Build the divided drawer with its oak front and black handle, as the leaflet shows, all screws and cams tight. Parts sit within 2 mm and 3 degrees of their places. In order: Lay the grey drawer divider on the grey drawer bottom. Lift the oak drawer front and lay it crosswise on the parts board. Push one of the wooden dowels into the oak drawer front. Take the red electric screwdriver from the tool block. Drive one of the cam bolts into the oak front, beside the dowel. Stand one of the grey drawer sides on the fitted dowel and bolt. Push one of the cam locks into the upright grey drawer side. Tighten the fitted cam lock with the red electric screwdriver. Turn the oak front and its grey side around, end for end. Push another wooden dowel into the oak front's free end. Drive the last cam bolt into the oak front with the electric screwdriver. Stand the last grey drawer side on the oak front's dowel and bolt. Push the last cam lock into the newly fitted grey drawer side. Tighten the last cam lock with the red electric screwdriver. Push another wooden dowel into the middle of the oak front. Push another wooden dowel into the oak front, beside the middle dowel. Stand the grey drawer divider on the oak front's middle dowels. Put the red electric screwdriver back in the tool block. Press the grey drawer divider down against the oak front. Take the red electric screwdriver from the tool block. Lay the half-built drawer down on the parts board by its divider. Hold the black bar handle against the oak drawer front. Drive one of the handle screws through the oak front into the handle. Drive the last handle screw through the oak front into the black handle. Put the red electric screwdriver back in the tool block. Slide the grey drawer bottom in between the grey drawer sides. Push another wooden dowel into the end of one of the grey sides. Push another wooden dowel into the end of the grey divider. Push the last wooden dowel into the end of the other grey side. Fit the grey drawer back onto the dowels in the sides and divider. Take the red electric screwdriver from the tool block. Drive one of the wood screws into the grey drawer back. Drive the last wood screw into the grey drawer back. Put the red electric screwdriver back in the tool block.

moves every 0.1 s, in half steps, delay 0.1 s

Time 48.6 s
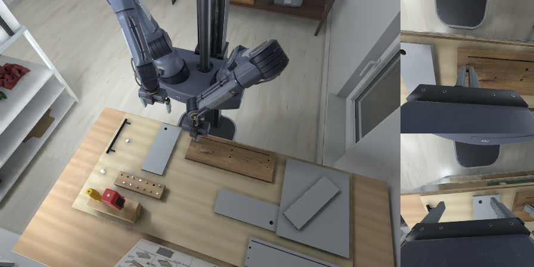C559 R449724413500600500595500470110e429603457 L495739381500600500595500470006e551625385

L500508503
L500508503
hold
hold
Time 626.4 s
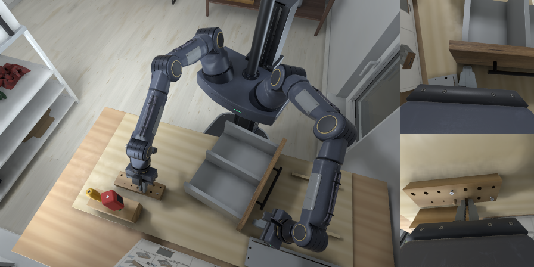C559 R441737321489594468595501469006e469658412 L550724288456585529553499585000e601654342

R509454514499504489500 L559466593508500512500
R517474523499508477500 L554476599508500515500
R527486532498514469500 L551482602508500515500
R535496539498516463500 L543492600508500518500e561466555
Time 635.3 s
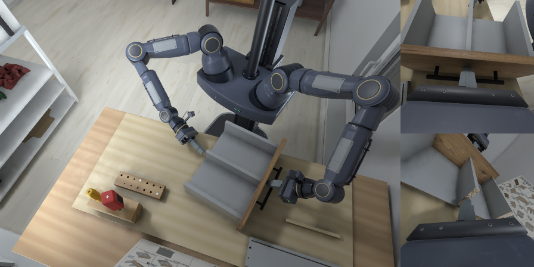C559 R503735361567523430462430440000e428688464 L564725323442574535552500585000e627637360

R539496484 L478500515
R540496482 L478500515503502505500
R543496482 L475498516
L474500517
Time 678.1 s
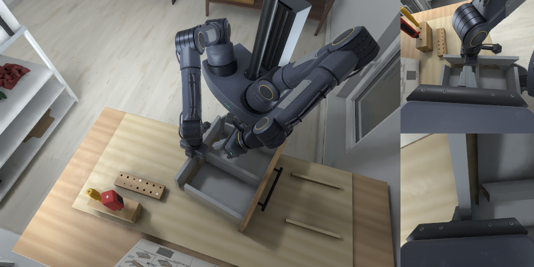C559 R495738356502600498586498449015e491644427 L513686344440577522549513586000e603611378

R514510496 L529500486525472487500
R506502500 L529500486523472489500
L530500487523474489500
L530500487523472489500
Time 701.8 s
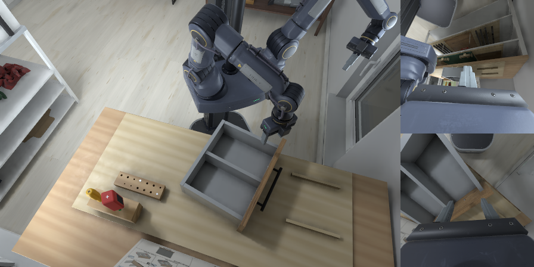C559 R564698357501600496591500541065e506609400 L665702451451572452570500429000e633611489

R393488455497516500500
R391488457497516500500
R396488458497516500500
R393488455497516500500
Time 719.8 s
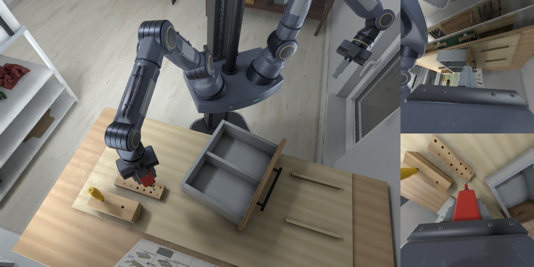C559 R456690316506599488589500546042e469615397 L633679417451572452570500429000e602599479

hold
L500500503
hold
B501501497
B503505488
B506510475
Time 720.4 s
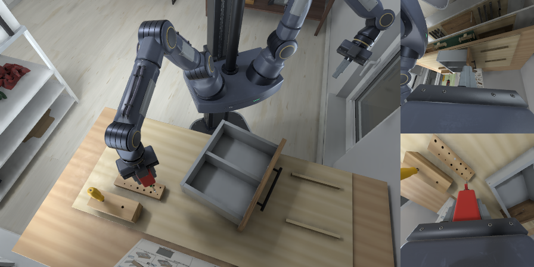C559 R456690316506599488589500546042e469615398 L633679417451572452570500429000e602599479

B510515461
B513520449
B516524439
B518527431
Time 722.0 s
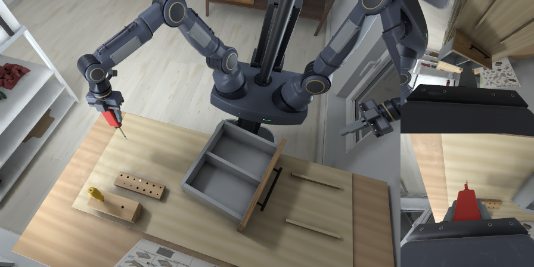C559 R416689375498599487599500485042e476615433 L620679352432572490515500401000e631599421

hold
hold
hold
R508506497500504492500 L494504492499502501500
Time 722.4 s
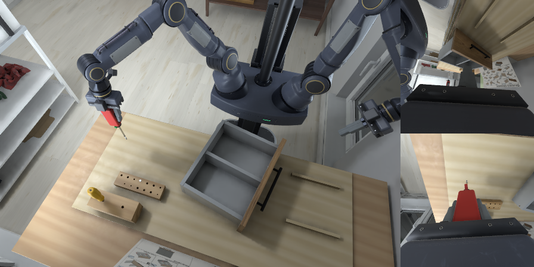C559 R416690375498599487599500485042e476615433 L620679352432573490514500401000e631599420

R512516492499510480500 L482512481496506502500
R518526486500514470500 L464524465493510502500
R520530483498514466500 L449534449492514500500
R523530483498514466500 L441540440489518501500
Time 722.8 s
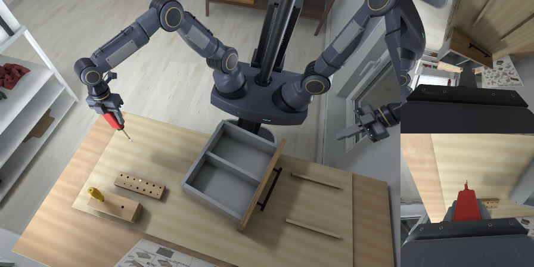C559 R418693373510599486597488479042e472619430 L615682348431572491511498401000e637600418

R522530485498516466500 L437542436487518502500
R523528483499516465500 L434544433486518504500
R520528483498516466500 L434542433486518504500
R522530482498516466500 L432544432486518501500
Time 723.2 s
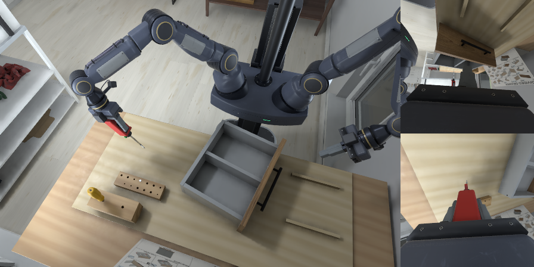C559 R422700369532593482588464469042e465627426 L602691335429570495498490400000e659610404

R523530483498516463500 L432546432486518501500
R523530483497516465500 L434544433486518501500
R520528483498516466500 L435544434487518502500
R520530483498516466500 L434544433487518502500e488572399
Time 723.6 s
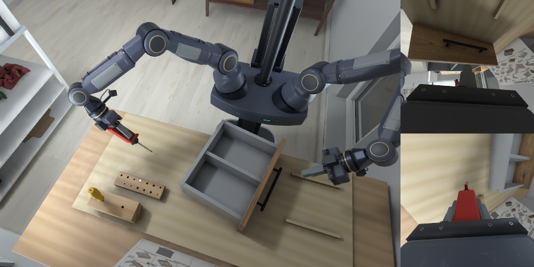C559 R427707365552582475572443461042e458637423 L587700321427568498484481403000e666624382

R522530482497516465500 L432546432486520501500
R520530483497516465500 L435544434486518501500
R519530485498516466500 L437544436487518502500
R519530485498516466500 L435544434487518502500
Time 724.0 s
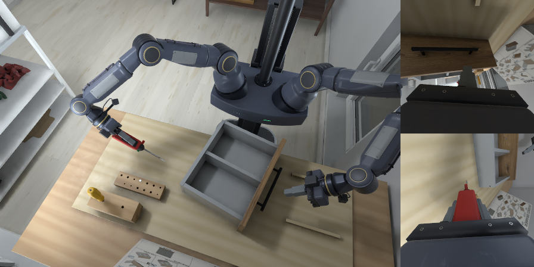C559 R431714361567566467550426455042e452648422 L572709307426567503471473408000e660639362

R517530483497516465500 L435544434487518502500
R515530484497516465500 L434546433485518502500
R513530482497516465500 L437546436486518501500
R513528482495516466500 L446542446489514501500
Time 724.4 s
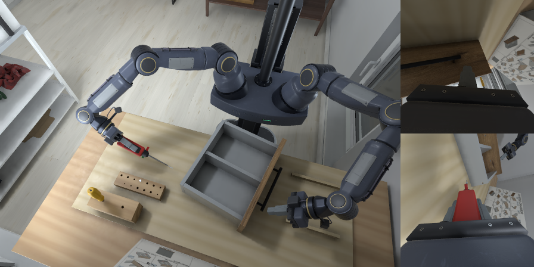C559 R434721357577547457525416452042e447660422 L558719293425566507460464416000e648653347

R510528482495514466500 L454538459490512502500
R508524485497514465500 L467536476493508502500
R508524485495514463500 L477534490e472544483
R508520485495514466500 L486532501
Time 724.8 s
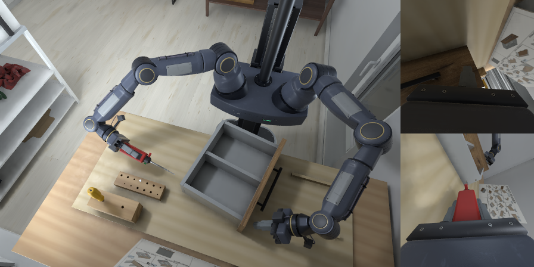C559 R435727353581525447498411454042e444673422 L547728285426566510453459422000e634665340

R510516485497512470500 L490528505
R516510485497510479500 L495516506
R525504484498506487500 L499504504
R533498484
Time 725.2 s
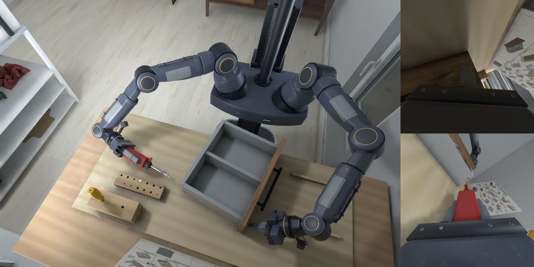C559 R437731349580507440475413458042e443684423 L544734285426566510453458422000e633670339

R533496484
R522494490
hold
hold
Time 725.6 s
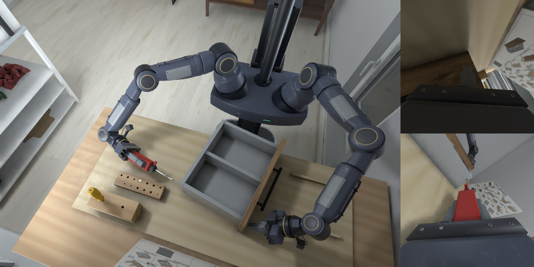C559 R442732346579505439473413458042e444681422 L544734285425566510453458422000e633670339

hold
hold
hold
L501498501
hold
hold
L501498501
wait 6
R506496500 L499498504
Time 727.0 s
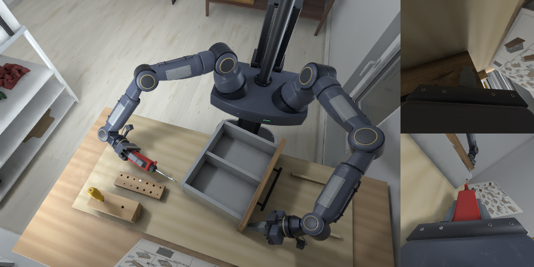C559 R442732346579505439473413458042e444681422 L544733285425566510453458422000e633670339

R507494498 L495498506
R508494497
R507494498
hold
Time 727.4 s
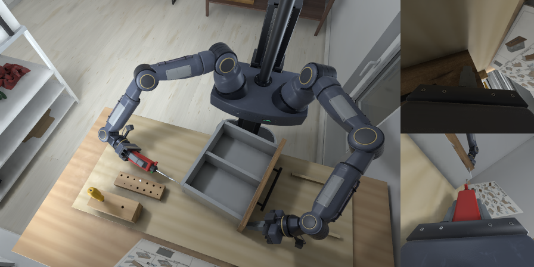C559 R443731345579505439473413458042e444681422 L543733285425566510453458422000e632670339

R504496501
R504496501
hold
hold
hold
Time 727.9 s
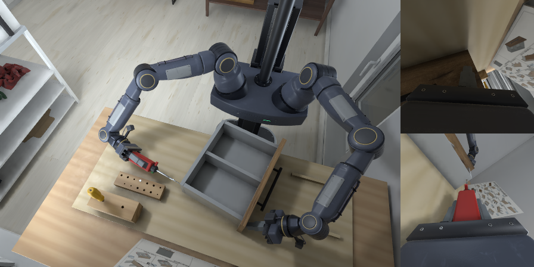C559 R443731345579505439473413458042e444680422 L543733285425566510453458422000e632670339

R504496501
R506496500
R507496498
R508496497
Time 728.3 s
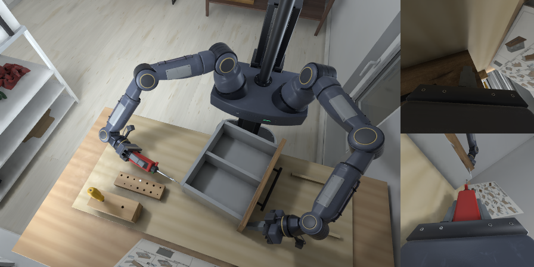C559 R444731345579505439473413458042e444680422 L543733285425566510453458422000e632670339

R510496498
hold
hold
hold
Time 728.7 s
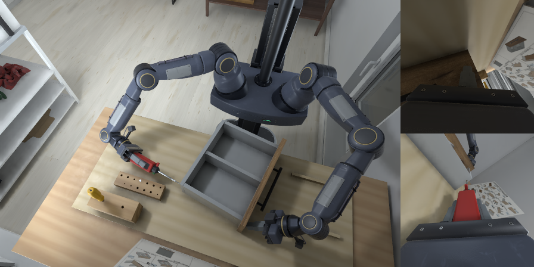C559 R445731344579505439473413458042e444679422 L543733285425566510453458422000e632670339

hold
hold
R503496503
hold
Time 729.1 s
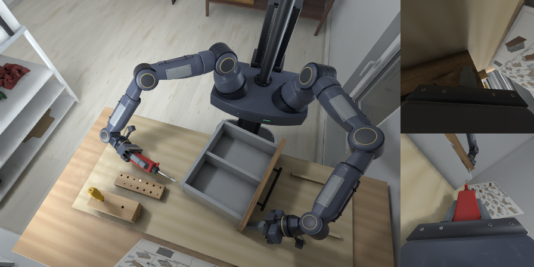C559 R445731344579505439473413458042e444679422 L543733285425566510453458422000e632670339

hold
hold
R510496498
R517496493
R515494495
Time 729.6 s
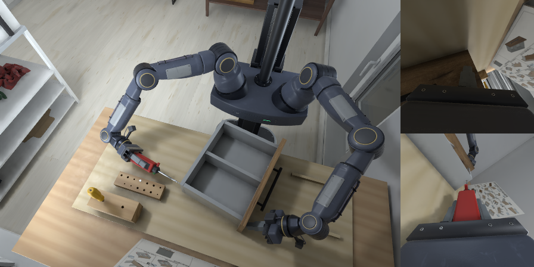C559 R446731344579505439473413458042e444679422 L543733285425566510453458422000e632670339

hold
hold
hold
hold
R506498500 L500498503
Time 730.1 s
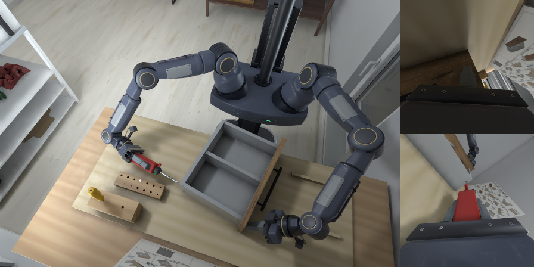C559 R447731343579505439473413458042e444678421 L543733285425566510453458422000e632670339

R507498498 L499498504
R507496498 L498498506
R507496498 L496500504
R507496498 L496500504
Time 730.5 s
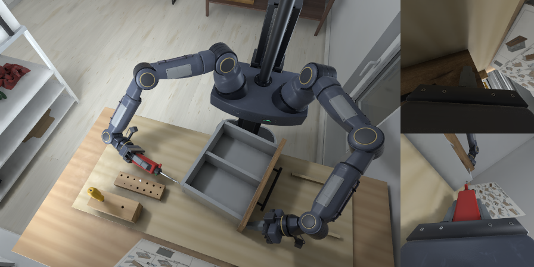C559 R447731343579505439473413458042e444678421 L543733286425566510453458422000e632669339

R510496498
L496498507
hold
hold
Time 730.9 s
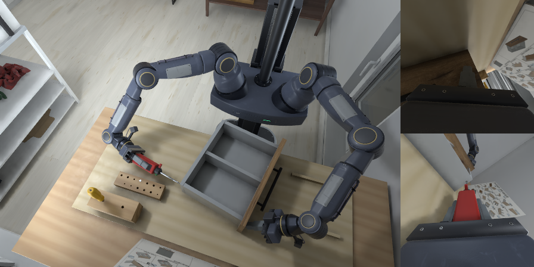C559 R448731343579505439473413458042e444678421 L542734286426566509453458422000e632669339

hold
R515496495 L493498507
R521496492 L489498509
R526494489 L487498512
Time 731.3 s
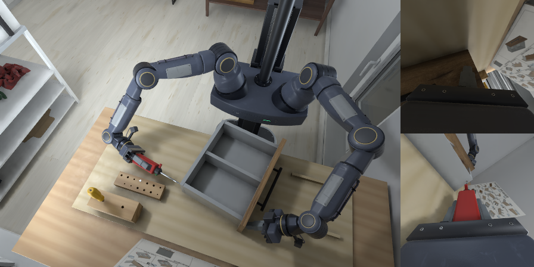C559 R448731343579505439473413459042e444677421 L542734286426566509453458422000e632669339

R529494486 L484500515
R529494486
hold
L481498515
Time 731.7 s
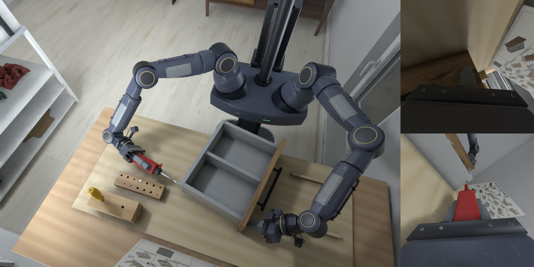C559 R448731343578505438473413459042e444677422 L542734286426567508453458422000e632669339

hold
hold
hold
R529496486
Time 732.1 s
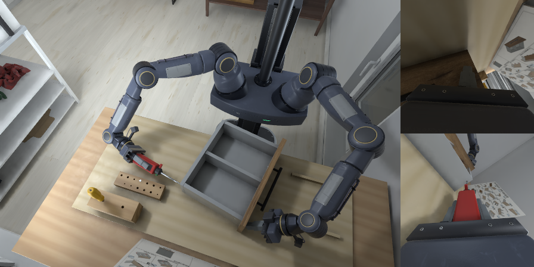C559 R448731342579505438473413459042e444677421 L542734286426567508454458422000e632668339

hold
hold
hold
hold
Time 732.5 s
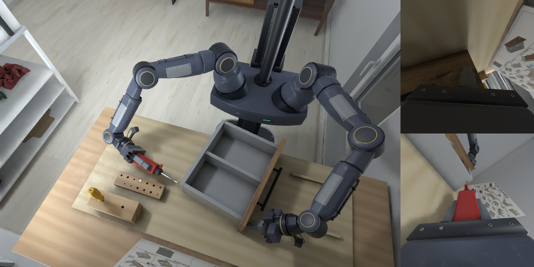C559 R448731342579505438473413459042e444677421 L542734286426567508454458422000e632668339

hold
hold
hold
R525494487
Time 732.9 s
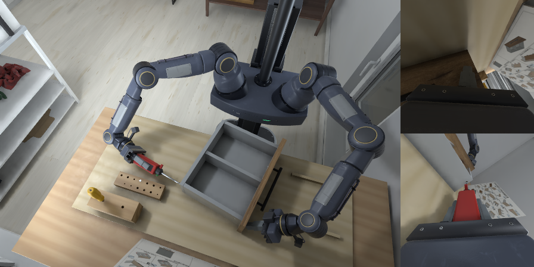C559 R449731342579505438473413459042e444677421 L542734286426567508454458422000e632668339

R525494487
R528496487
R528496487
hold
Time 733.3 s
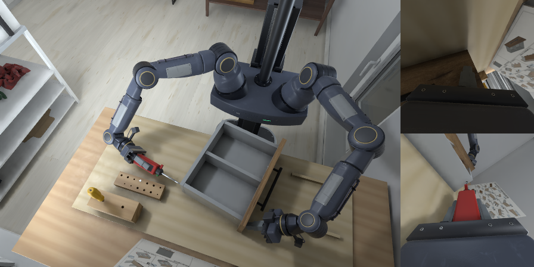C559 R449731342579505438474413459042e444676421 L542734286426567508454458422000e632668339

hold
hold
R526496489
hold
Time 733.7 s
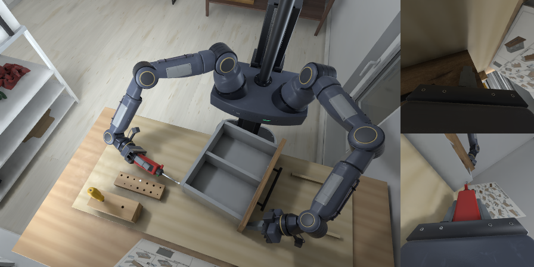C559 R449731342579505438474413459042e444676421 L542734286426567508454458422000e632668339

R525496487
R525496487
hold
R526496489
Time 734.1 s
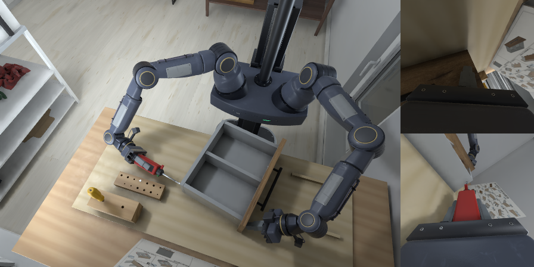C559 R450731341579505439474413459042e444676421 L542734286426567508454458422000e632668339

hold
hold
hold
hold
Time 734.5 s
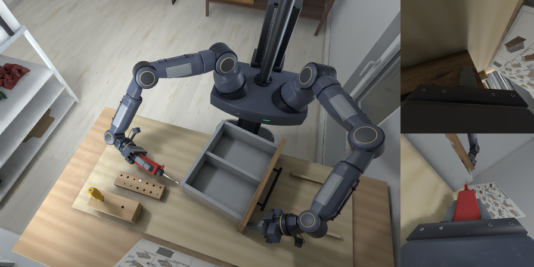C559 R450731341579505438474413459042e444676421 L542734286426567508454458422000e632668339

R525496487
R528496487
R529496486
R529496486
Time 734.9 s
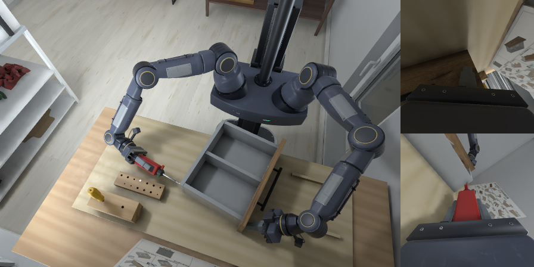C559 R450731341579505438474413459042e444676421 L542734286426567508454458422000e632668339

R529496486
R529496486
R532496485
hold
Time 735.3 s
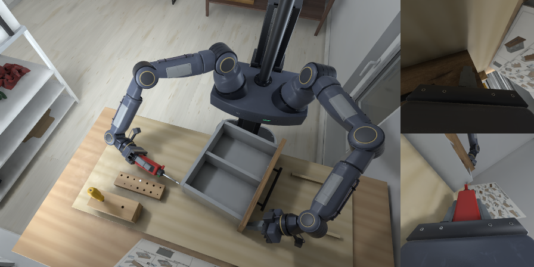C559 R450731341579505438474412460042e444676421 L542734286426567508454458422000e632668339

hold
hold
R529496486
hold
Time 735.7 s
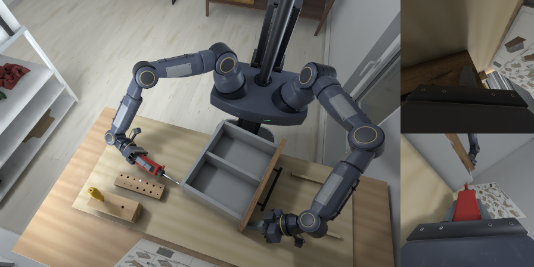C559 R451731341578505438474412460042e444676421 L542734285426567508454458422000e632668339

hold
hold
hold
R530496487
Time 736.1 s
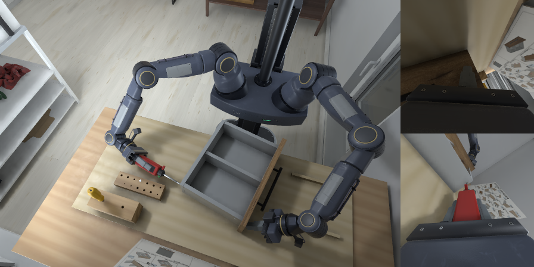C559 R451731341579505438474412460042e445676421 L542734285426567508454458422000e632668339

hold
hold
R529496486
R529496486
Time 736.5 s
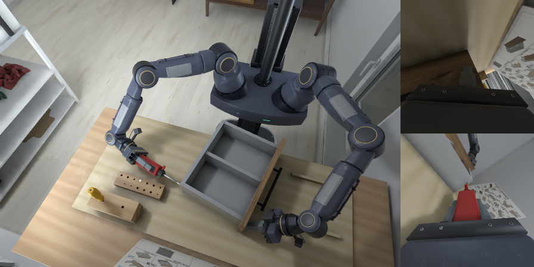C559 R451731340578505438474412460042e445675421 L542734285426567508454458422000e632668339

hold
hold
hold
hold
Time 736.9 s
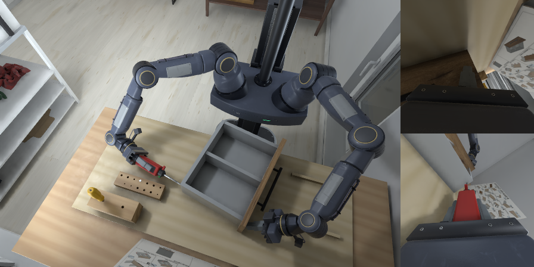C559 R451731340578505438474412460042e445675421 L542734285426567508454458422000e632668339

R530496487
hold
hold
hold
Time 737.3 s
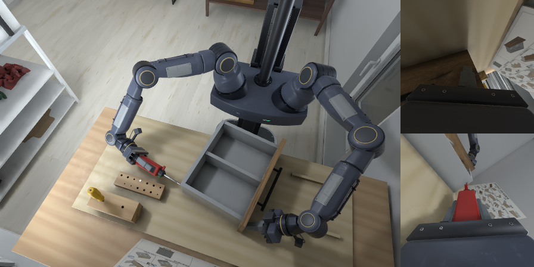C559 R451731340578505438474412460042e445675421 L542734285426567508454458422000e632668339

hold
hold
hold
hold
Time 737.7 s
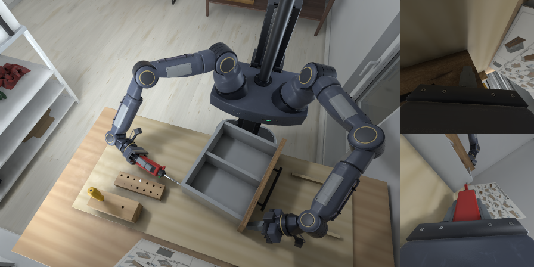C559 R452731340578505438474412460042e445675421 L542734285426567508454458422000e632668339

hold
hold
hold
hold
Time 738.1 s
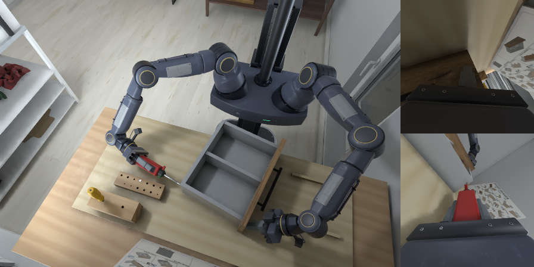C559 R452731340578505438474412460042e445675421 L543734285426567508454458422000e632668339

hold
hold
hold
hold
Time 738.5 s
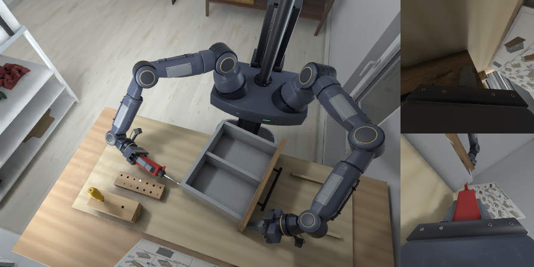C559 R452731340578505438474412460042e445675421 L543734285426567508454458422000e632668339

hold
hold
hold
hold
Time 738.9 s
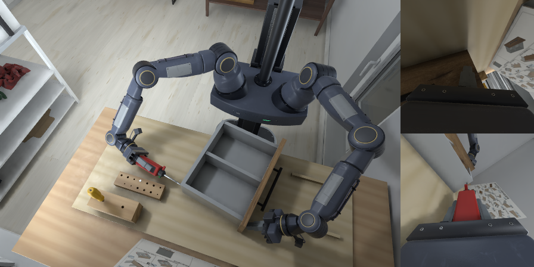C559 R452731340578505438474412460042e445675421 L543734285426567508454458422000e632668339

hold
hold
R530496487
hold
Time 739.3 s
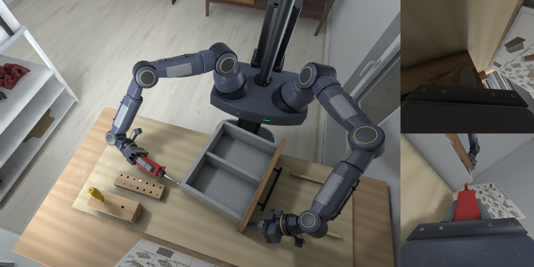C559 R452731340578505438474412460042e445675421 L543734285426567508454458422000e632668339

hold
R528496487
R525496490 L484498515
R519496493 L488498513
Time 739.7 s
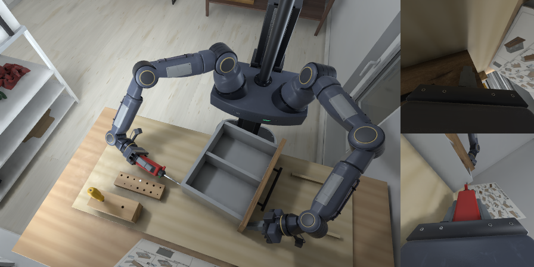C559 R452731340578505438474412460042e445675421 L543734285426567508454458422000e632668339

R515496495 L491498510
R510496498 L496500507502504504500
R504496501 L499500504
R502496504 L503500503
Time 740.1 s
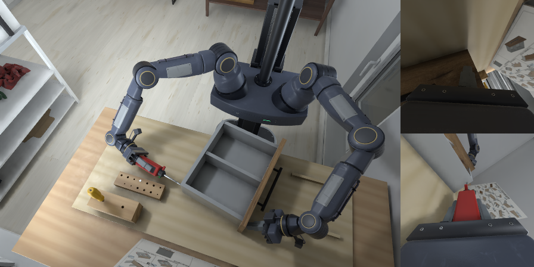C559 R452731340579505438474413459042e445676420 L543734286426566509453458423000e632669339

R502496504
hold
hold
R481496515 L511482497
